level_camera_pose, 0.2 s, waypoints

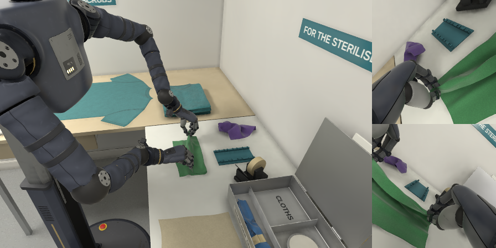R 2 706 765, 54 83 17, 79 -56 25, 0, tips 14 39 125, 21 50 125, 4 49 126, -12 47 122, -27 48 109. L 7 708 970, -1 100 0, -100 -1 -3, 1, tips 16 -41 123, 21 -56 124, 4 -57 125, -13 -52 122, -28 -54 109. Base. Camera 1611, -1 56 83, 100 1 0
R500677441554583517579444525000t500500500i500500500m500500500r500500500l500500500 L502677493499600500400499497001t500500500i500500500m500500500r500500500l500500500 B500500500

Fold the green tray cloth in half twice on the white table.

R501676441t501512496i499493497m500495498r500501499 L502676493495600499400495497000t500498499i500502499
